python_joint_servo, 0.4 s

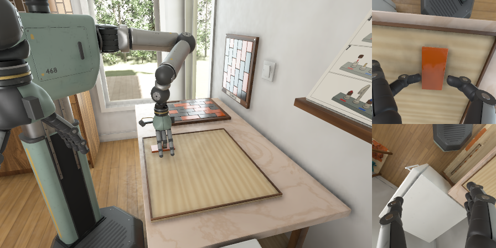R joints -36 134 44 117 -72 30 61, 469 -290 290, 0 0 -100, 0 100 0, 126, tips 0 -75 145, 23 74 147, 0 74 147, -23 74 147. L joints 86 49 -111 129 -72 -17 122, 363 215 30, 0 0 -100, -70 71 0, 47, tips 0 33 129, 23 -103 129, 0 -32 131, -23 -102 129. Torso joints 791. Base. Camera 860 -426 520, -46 77 -44, 86 51 0
right.servo_j([-0.622, 2.345, 0.761, 2.035, -1.249, 0.521, 1.062])
right.gripper.move(0.126)
right.move_thumb(0.000, -0.075, 0.145)
right.move_index(0.023, 0.074, 0.147)
right.move_middle(0.000, 0.074, 0.147)
right.move_ring(-0.023, 0.074, 0.147)
left.servo_j([1.505, 0.864, -1.939, 2.250, -1.261, -0.298, 2.125])
left.gripper.move(0.047)
left.move_thumb(0.000, 0.033, 0.129)
left.move_index(0.023, -0.103, 0.129)
left.move_middle(0.000, -0.032, 0.131)
left.move_ring(-0.023, -0.102, 0.129)
torso.move(0.791)
base.move(0.000, 0.000, 0.000)

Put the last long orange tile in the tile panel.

left.servo_j([1.473, 0.856, -1.948, 2.223, -1.238, -0.326, 2.102])
left.gripper.move(0.052)
left.move_thumb(0.000, 0.035, 0.131)
left.move_middle(0.000, -0.035, 0.134)
